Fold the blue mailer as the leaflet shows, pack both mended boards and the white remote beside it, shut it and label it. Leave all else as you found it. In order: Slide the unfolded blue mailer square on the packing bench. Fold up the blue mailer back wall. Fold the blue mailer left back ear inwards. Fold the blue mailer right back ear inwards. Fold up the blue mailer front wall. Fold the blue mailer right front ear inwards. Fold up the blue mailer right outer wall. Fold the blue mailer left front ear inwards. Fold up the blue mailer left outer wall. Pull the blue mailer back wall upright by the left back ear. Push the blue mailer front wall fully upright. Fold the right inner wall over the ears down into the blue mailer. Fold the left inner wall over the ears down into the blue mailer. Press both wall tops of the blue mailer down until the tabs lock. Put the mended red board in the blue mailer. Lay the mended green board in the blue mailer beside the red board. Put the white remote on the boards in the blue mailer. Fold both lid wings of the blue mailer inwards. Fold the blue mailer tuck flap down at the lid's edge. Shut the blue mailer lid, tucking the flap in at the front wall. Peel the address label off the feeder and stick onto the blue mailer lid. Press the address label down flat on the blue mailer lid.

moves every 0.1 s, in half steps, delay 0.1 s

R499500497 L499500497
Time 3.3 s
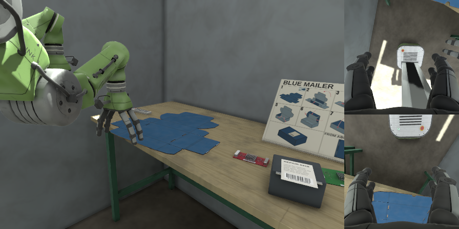C516 R455564411500600500410500544126t518426647i518574647m482574647r482426647e445516336 L398536435500600500589500455126t518574647i518426647m482426647r482574647e355502377

B504502495
B513508483
B525516467
B537523452
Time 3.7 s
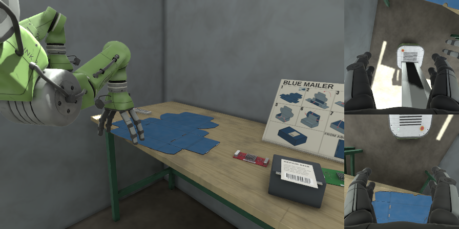C516 R457563411500600501412500547126t518426647i518574647m482574647r482426647e444516338 L400536437500600501588500452126t518574647i518426647m482426647r482574647e356502380

R499502515 B547528440
B553531433
L502502507 B553531432
B550529437
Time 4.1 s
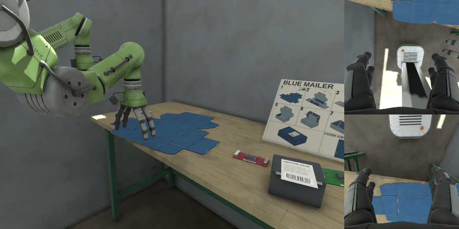C516 R468563424500600500421500562126t518426647i518574647m482574647r482426647e443516351 L416537459500600500578500438126t518574647i518426647m482426647r482574647e362502407

B543525445
B533520456
B520513471
B508505488
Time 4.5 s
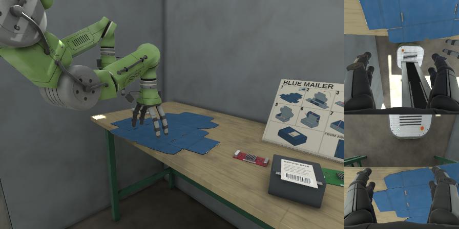C516 R479564431500600500431500573126t518426647i518574647m482574647r482426647e443516363 L434537474500600499568500427126t518574647i518426647m482426647r482574647e372501432

hold
L496496492
hold
hold
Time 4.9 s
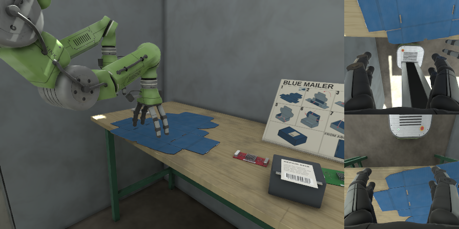C516 R479563429500600500432500573126t518426647i518574647m482574647r482426647e443516364 L434536472500600500567500426126t518574647i518426647m482426647r482574647e374501434

hold
hold
hold
hold
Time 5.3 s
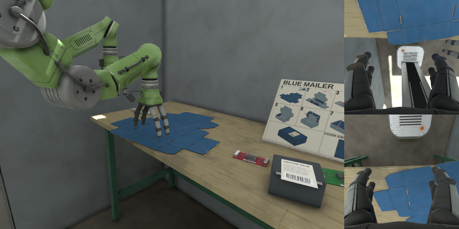C516 R480564431500600500432500573126t518426647i518574647m482574647r482426647e443516364 L435537474500600500567500426126t518574647i518426647m482426647r482574647e374502434

hold
R501500496 L498500499502500501500t500499500i500501500m500501500r500499500
R520504497496492492500t500506500i500494500m500494500r500506500 L494504517508500503500t500494500i500506500m500506500r500494500
R543508494492484482500t500512500i500489500m500489500r500511500 L489506536515498506500t500488500i500512500m500512500r500488500
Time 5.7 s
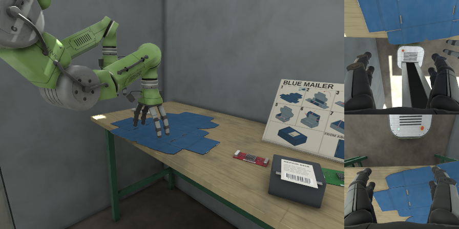C516 R480564430500600500432500573126t518426647i518574647m482574647r482426647e443516364 L434537474500600501567501426126t518573647i518427647m482427647r482573647e374502434

R569512492487474472500i500489500m500489500r500511500 L483512558525498507500t500488500i500512500m500512500r500488500
R591516489483468464500t500509499i500489499m500489499r500511499 L479516575533498510500t500491500i500511500m500511500r500489500
R609512487477458457500t500506500i500489500m500489500r500511500 L470514591539498515500t500494500i500511500m500511500r500489500
R619506489472452454500t500505500i500489500m500489500r500511500 L462510601546498519500t500495500i500511500m500511500r500489500e503522503
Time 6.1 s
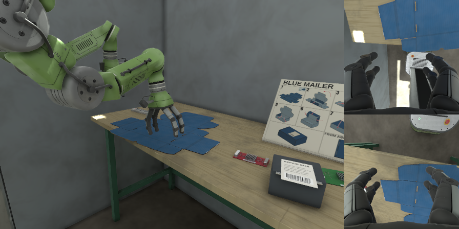C516 R497567428522597492421523557104t518440647i518559647m482559647r482441647e445517367 L430539488493598519568519429103t518560647i518441647m482441647r482559647e375506435

R618496493469450452500t500506500i500488500m500488500r500512500 L459504604549498523500t500495500i500511500m500511500r500489500
R615488496464448453500t500507500i500489500m500489500r500511500 L455496603550500525500t500494500i500511500m500511500r500489500
R607478504461446456500t500508500i500489500m500489500r500511500 L457484604552502528500t500492500i500511500m500511500r500489500
R601474510458448457500t500508500i500488500m500488500r500512500 L459474600553504530500t500492500i500511500m500511500r500489500
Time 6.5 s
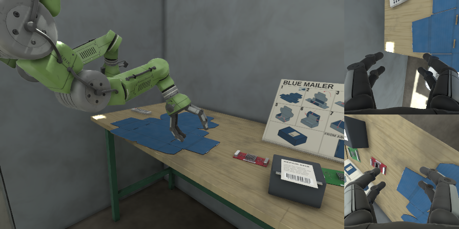C516 R523565427556582485420558517083t518447647i518546647m482546647r482454647e447519371 L421540510478584550562551441083t518553647i518454647m482454647r482546647e376510436

R592466517456448458500t500508500i500488500m500488500r500512500 L466464596553508530500t500491500i500512500m500512500r500488500
R585460525453446459500t500509500i500488500m500488500r500512500e508498512 L475456591552510532500t500491500i500512500m500512500r500488500
R577456533451446460500t500509500i500488500m500488500r500512500 L486448584552514532500t500491500i500512500m500512500r500488500
R568454540450448462500t500510500i500488500m500488500r500512500 L497442576550516533500t500490500i500513500m500513500r500488500
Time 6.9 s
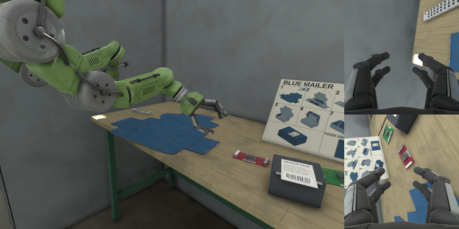C516 R542558431581558488442575468059t518458647i518533647m482533647r482467647e449520374 L415531532465554577545581463059t518542647i518467647m482467647r482533647e377515437

R557454549448448462500t500512500i500489500m500489500r500511500 L511436568549520535500t500488500i500511500m500511500r500489500
R549454557446448461500t500512500i500494500m500494500r500506500 L523434564549524535500t500488500i500506500m500506500r500494500
R541456562446448463500t500512500i500496500m500496500r500504500 L537434554545528534500t500487500i500504500m500504500r500496500
R533456566444450462500t500503500i500495499m500495499r500505499 L551436547543530535500t500496499i500507498m500507498r500493498
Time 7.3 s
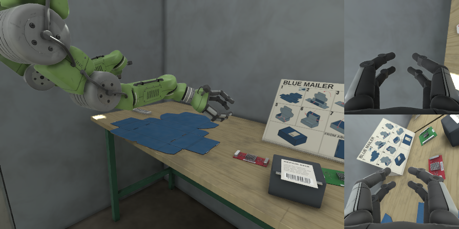C516 R555548443595532503481565426034t518471647i518521647m482521647r482478647e452520377 L418517547469517594519597488034t518528647i518478647m482478647r482522647e379518438

R524458573444450462500t500511496i500481493m500481493r500519493 L567442538539534538500t500488496i500519493m500519493r500480493
R515464576442452461500t500504500i500499500m500499500r500501500 L581452530534538540500t500496500i500499500m500499500r500499500
R505466579442452461500t500508498i500493497m500493497r500507497 L593460520532542542500t500492498i500507498m500507498r500493498
R498470580442452461500t500500502i500510503m500510503r500490503 L600468513527544542500t500502502i500490503m500490503r500510503
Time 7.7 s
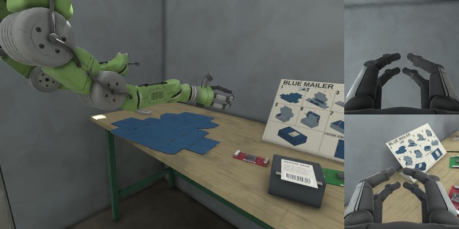C516 R560539459595513527523528407016t518480645i518512644m482512644r482488644e454520380 L433505555492487599493599513015t518518645i518488644m482488644r482511644e381521441

R492474580442452460500 L605480505525546543500t500502501r500507502
R486480578443454458500 L606488497523546543500
R479486575441454457500 L607498488518546543500
R475492574441456457500 L607506482516546544500
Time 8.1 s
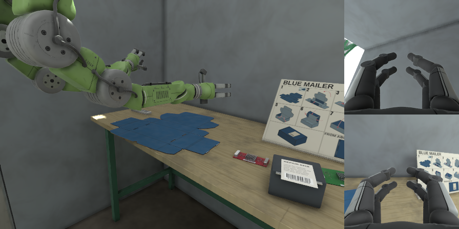C516 R557534476584503554553479418023t518480647i518519646m482519646r482481646e457519382 L456501556528473592471589535023t518520646i518481646m482481646r482519647e383522443

R471496568442456455500 L601514474516546544500
R468500563442456455500 L595520469515546546500
R467506556443456453500 L589524462515546546500
R464512551443454453500 L582528456513546545500
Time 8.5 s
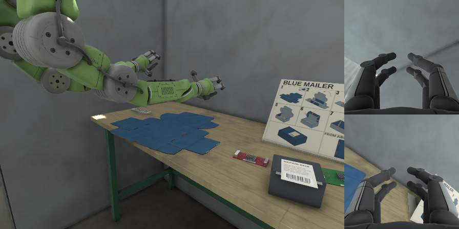C516 R551534491566506575558432455024t518480647i518520646m482520646r482480646e461516385 L478505550563479575459573555024t518520647i518480646m482480646r482519647e386523446

R466518541443456451500 L571534452513546545500e514498520
R469520533445456452500 L561540450510544547500e514488520
R471524521445456452500 L548548450508542548500e514486520
R476526513443456451500 L532560454503538550500e514484520
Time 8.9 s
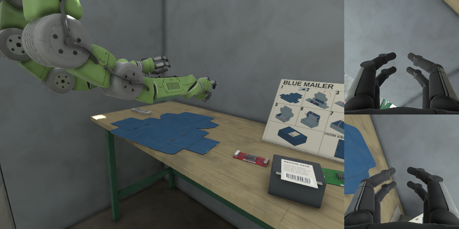C516 R544539500544520587536407503024t518480647i518520646m482520646r482480646e465515388 L493513540586498551458554573024t518520647i518480646m482480646r482519647e388523450

R480528503443456451500e515488510 L511570464496530552500e510478519
R485530494445458452500e514498509 L490580475489522553500e509474516
R494532483445458454500 L471586485485512556500
R502530473442458455500 L457584495485506558500
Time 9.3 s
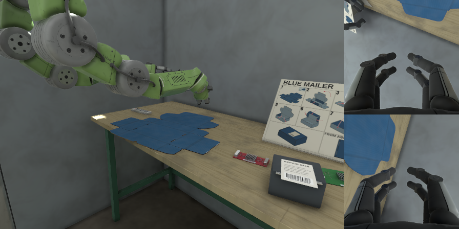C516 R540546501529542586494411546024t518480647i518520646m482520646r482480646e468514390 L495530534589532533455541579024t518520647i518480646m482480646r482519647e390519453

R508526462441458457500 L443576504485498558500
R514524452441458457500 L431568513487492557500
R523520443441458459500 L418558521490486556500
R529516434442460461500 L412546525492482555500
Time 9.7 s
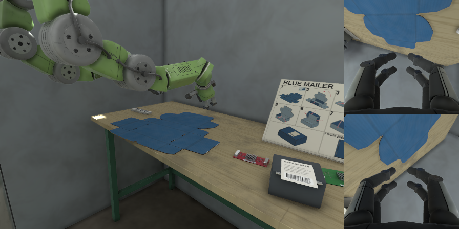C516 R542553492522567570452445568024t518480647i518520646m482520646r482480646e473510393 L482547535567568530439528574024t518520647i518480646m482480646r482519647e392515456

R533506427442462466500 L412532529496480550500
R532502424443466470500 L421522528499480544500
R531498435451474476500 L436514523500484534500
R523498451466482483500 L455508518502488524500
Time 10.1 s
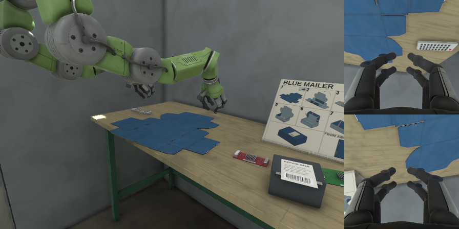C516 R549555476526585545425488565024t518480647i518520646m482520646r482480646e476506395 L463554541537586535424507564024t518520647i518480646m482480646r482519647e393511458

R512498473482490491500 L476504508501494513500
R502498490492496497500
L499498497
hold
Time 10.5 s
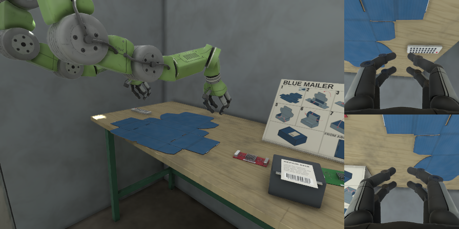C516 R552555471528589537421500561024t518480647i518520646m482520646r482480646e478504395 L459555543528589536421500561024t518520647i518480646m482480646r482519647e394510460

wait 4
L499498497
hold
hold
R497502497 L499504497
R497514497 L499516497e501514503
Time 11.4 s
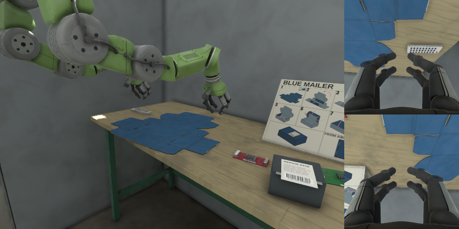C516 R552555471528589537421500561024t518480647i518520646m482520646r482480646e478504396 L459555543528589537421500562024t518520647i518480646m482480646r482519647e394510460

R498532499 L499532497e501532503
R498542499 L499540497e503544503
R500544500 L500542500e503548503
R501542498 L500542500e503546503
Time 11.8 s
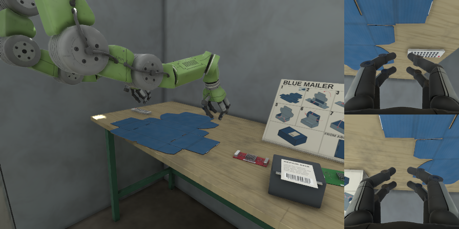C516 R551563471528589536421500561024t518480647i518520646m482520646r482480646e478510396 L459562543528589536421500562024t518520647i518480646m482480646r482519647e394516459

R499542497 L499544497e501544503
R499538497 L499540497e502542501
R496534499 L499534497e501536503
R498520499 L498520499e503522503
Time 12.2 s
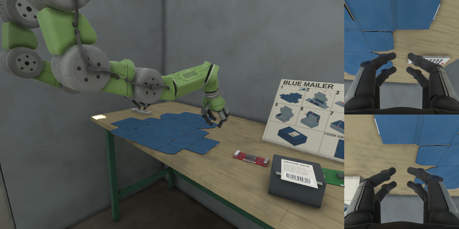C516 R552572471528589536421500561024t518480647i518520646m482520646r482480646e478519396 L459572543528589536421500562024t518520647i518480646m482480646r482519647e394525460

hold
hold
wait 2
R499500497 L499500497
R496506499e499512502 L496504499e501512503
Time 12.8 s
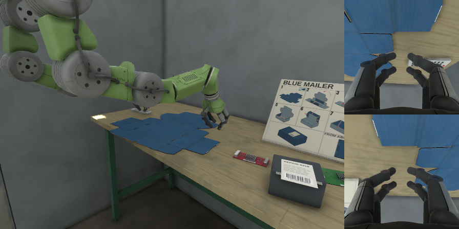C516 R551573472528589537421500561024t518480647i518520646m482520646r482480646e478522396 L459573543528589536421500562024t518520647i518480646m482480646r482519647e394528460

R492514499 L490514498
R485522499 L485524499497498501500
R485526499498500499500 L485526499
R486532497 L486530497
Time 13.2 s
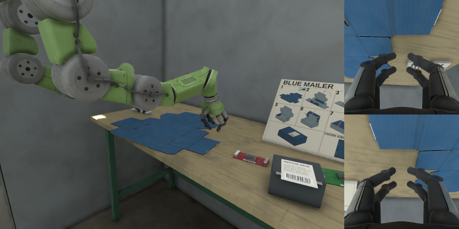C516 R550576472528589537421500561024t518480647i518520646m482520646r482480646e477524395 L457576543528589536421500561024t518520647i518480646m482480646r482519647e393530459

R492528497 L491528497
R495522496 L494524498
R497520497 L497522497
R494516493 L496516494
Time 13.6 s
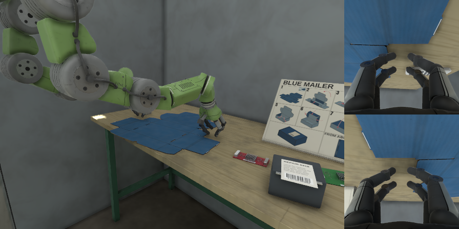C516 R548582471528589536421500561024t518480647i518520646m482520646r482480646e476526395 L456582543528589536421500561024t518520647i518480646m482480646r482519647e392532459

R488506485 L493506489
R481502472499500502500 L489502483
R477502459496502505500 L487502478497500501500
R476504450493506506500t500499500 L486502474497502503500
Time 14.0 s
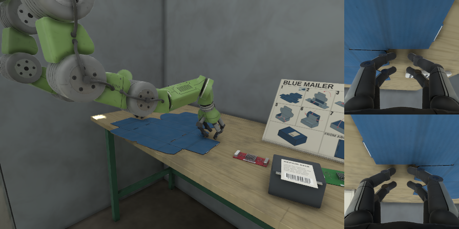C516 R546584469528589536421500561024t518481647i518520646m482520646r482480646e473528392 L454584541528589536421500561024t518520646i518480646m482480646r482519647e391533457

R477504447491508507500 L490502469493506506500i500499501
R477504442488508508500 L494502466490508509500
R477504440488508508500 L497502463488510510500
R475504440488508508500 L498504459487510512500
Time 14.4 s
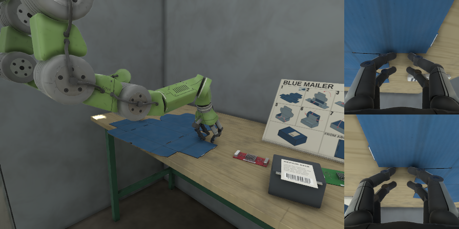C516 R542584458525592529424500565025t518480647i518521646m482520646r482480646e469529387 L453584536525592531423500563024t518520647i518481646m482480646r482519647e390533455

R475504440490508511500i500499500 L499504457487510512500
R475504440490508511500i500499501 L499504457487510512500
R475504440490508511500i500499501 L499502461488510510500i500496501
R476504444490508509500 L500502466488510508500
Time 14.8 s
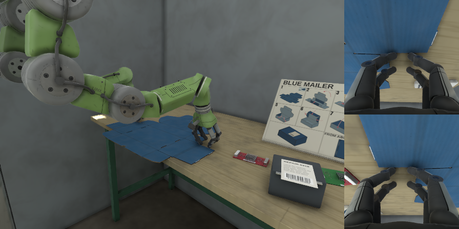C516 R537585446520595522428500569024t518480647i518520646m482520646r482480646e466529383 L452585527519596521427499569022t518520647i518482646m482480646r482519647e391531454

R477504447490508509500 L500502470491508507500i500496501
R481504454491506507500 L501502475493506506500i500496501
R485504465493504506500 L499502480496504505500
R490504475 L499502487
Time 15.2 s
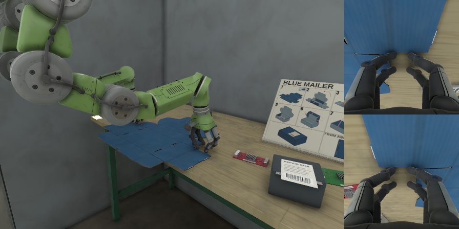C516 R533585436516598515432500573024t518480647i518520647m482520646r482480646e462529379 L452585521515598514431500573024t518520647i518481646m482480646r482519647e392530454

R494502487497502501500
L500500496i500496502
Ri500501500
hold
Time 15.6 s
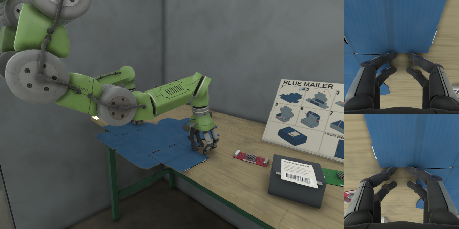C516 R531585433514598513433500574024t518480647i518519647m482520646r482480646e462529378 L452585520514598513432500573024t518520647i518480646m482480646r482519647e392530454

R500492500t500495500i500507499m500506500r500494500 L500494500t500506500i500489501m500494500r500506500
R500470504t500489500i500515499m500511500r500489500 L502482505500500500500t500511500i500482501m500488501r500512500
R492454510501498498500t500484500i500519499m500516500r500484500 L505468510496500499500t500511500i500482500r500512500
R479454509503498497500t500482500i500519500m500518500r500482500 L506460513493500495500i500490499m500492500
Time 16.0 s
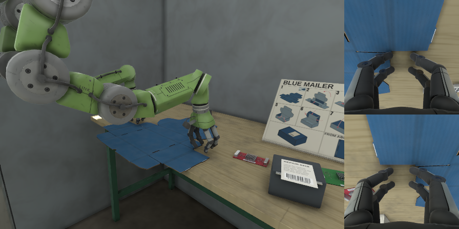C516 R531581434515598513433500574039t518473647i518528646m482527646r482473647e462528378 L453583520514598513432500574042t518528647i518469648m482473647r482526647e392529454

R454468509504500495500t500482500i500517501m500519500r500481500 L508464512485500488500i500500499
R428486505507500494500t500482500i500517501m500519500r500481500 L512476509475500480500i500504499
R402498504508500490500t500482500i500518500m500519500r500481500 L516488508469500476500i500504500
R383502504510500489500t500484500i500517500m500517500r500483500 L517494506465502474500i500503500
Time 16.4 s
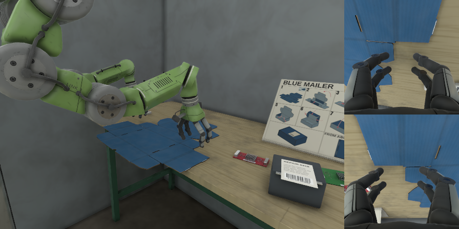C516 R520576435518597517432500574083t518450647i518549647m482548647r482451647e455528374 L455577522524597500433517572050t518532647i518466647m482468647r482532647e394525460

R372502506513500488500 L517496506465502474500
R368502505513500488500 L518496504463502473500
R368502505513498488500 L518498504463502473500
R370504505513498488500 L518498504465500472500
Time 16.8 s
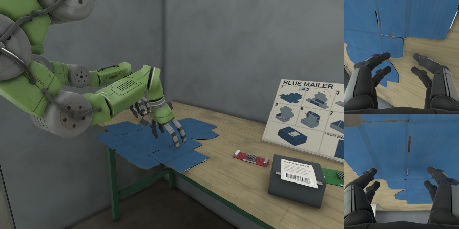C516 R494576437528593525433501574110t518437647i518563647m482562647r482438647e439529358 L460576523541588474440547565048t518532647i518468647m482468646r482532647e396521470

R371504503512500490500 L518498504465500472500
R375504505512500490500 L518498504465502474500
R388504503510500489500e523494472 L518498504465502474500e509490561
R407506504510498491500 L518502504467500475500
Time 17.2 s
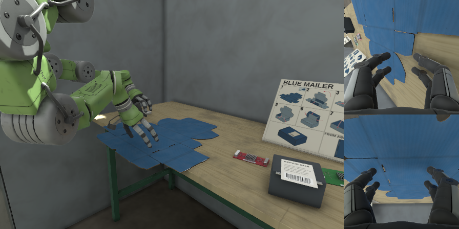C516 R468576438536587533433500574110t518437647i518563647m482562647r482438647e439528342 L464575523555569453452572550048t518532647i518468647m482468646r482532647e397517482

R435514502 L511508504472500477500
R463528501503500499500 L506514502478502479500
R483538500 L499516497484502486500
R494538498
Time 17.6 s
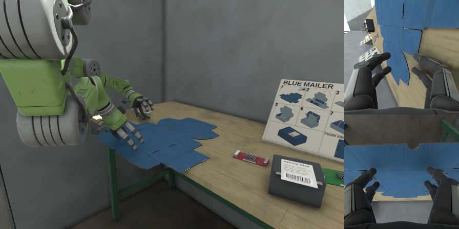C516 R457580439539585535433501574110t518437647i518563647m482562647r482438647e446528341 L466577524564549441466587534048t518532647i518468647m482468646r482532647e399516494

R499532497
R500526496 L500498496500500500500
R500524496
R501522498
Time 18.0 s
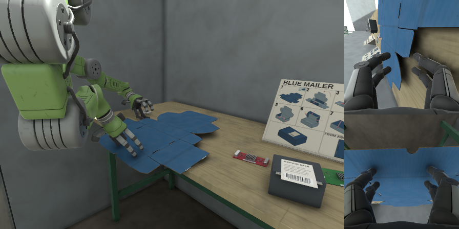C516 R457587439539585536433500574111t518437647i518564647m482562647r482438647e446530341 L466578524565546440467589532048t518532647i518468647m482468646r482532647e400515497

R500518500i500499500 L507498494501500498500
L518498481497500497500
Ri500498500 L528498465494502493500
L535498457492502493500
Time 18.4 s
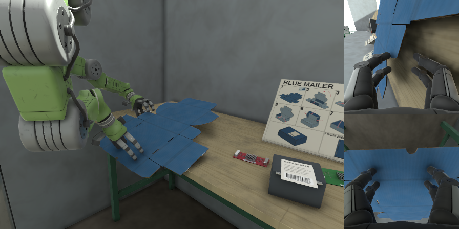C516 R457590439539585536432500574111t518437647i518564647m482562647r482438647e446531341 L469578522566544439469590531048t518532647i518468647m482468646r482532647e400516496

R499500497501500498500i500498500 L538498456492502493500
R501500498 L538498454490502492500
R501496498i500499500 L538500456491502490500
R501486498 L534500461492500493500
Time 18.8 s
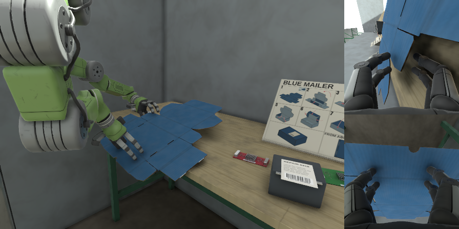C516 R457590439539585536432500574110t518437647i518563646m482562647r482438647e446531341 L477577513567536435474593526048t518532647i518468647m482469646r482532647e404518493

R501476498 L523498472496500494500
R500470500 L509496486
R502462501
R503454503503500499500
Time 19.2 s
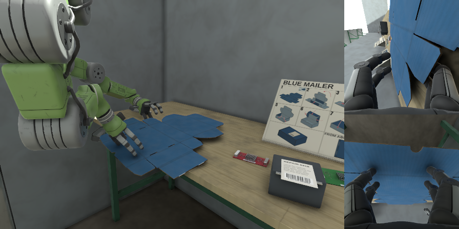C516 R457585439539585536432500574110t518437647i518563646m482562647r482438647e446530341 L481577508568532434477595523049t518533647i518468647m482468646r482532647e406519491

R515456512507500494500
R531470526511500487500 Lt500499500
R549482540518500479500i500501500
R564486551525500473500
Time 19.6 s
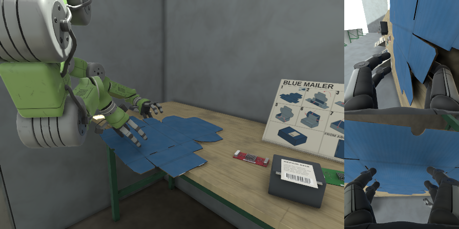C516 R462577443544580541432500574110t518437647i518563646m482562647r482438647e445529341 L481577508568532434478595523049t518533647i518468647m482468646r482532647e406519491

R565490554525500473500
R556496544522500476500
R538510529515500482500 Lt500498500
R519528513 L499498497
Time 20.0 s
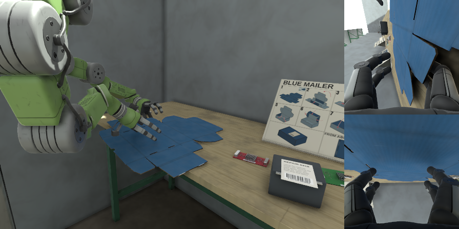C516 R475575454557564552433500574111t518437647i518563646m482562647r482438647e443533344 L481577508568532434477595523049t518533647i518468647m482468646r482532647e406519491

R505538504
R500534500503498499500
R499528497i500499500 Lt500499499
R499526497
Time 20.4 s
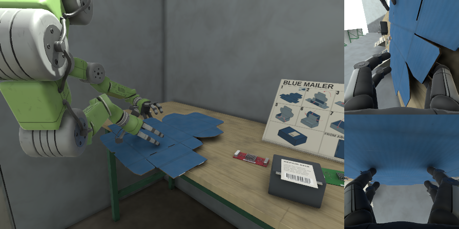C516 R476581455558561554432500573110t518437647i518563646m482562647r482438647e443536345 L481577508568532434477595523049t518533647i518468647m482468646r482532647e406519491

R500526496
Rt501501500 Lt500495499
R500520494i500501501 Lt500494499
Rt502502500 Lt500493499
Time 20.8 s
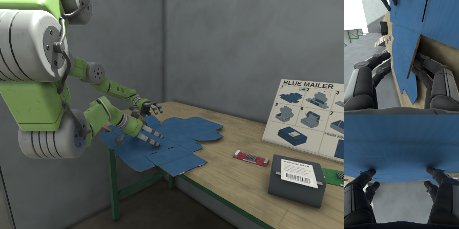C516 R476583456558560555432499573110t517436646i518562646m482562647r482438647e443537345 L481577508568532434478595523052t518535647i518468647m482468646r482532647e406519491

hold
R498510493t503502501 Lt500493499
R495492490t503503501i500502500 Lt500493499
R482482480
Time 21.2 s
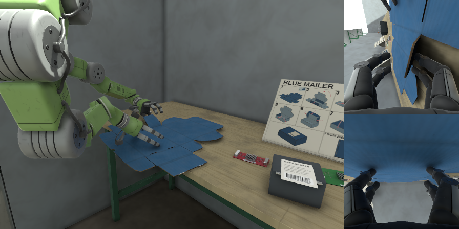C516 R476582455558561555432499573110t518437647i518563647m482562647r482438647e443536345 L481577508568532434478595523049t518533647i518468647m482468646r482532647e406519491

R466482466e515494476 Lt501494499
R454490457t500499500e522506470 Lt501497499e500500500
R452498452t499499500i500499500 Lt500499500
R461506462 Lt500501500
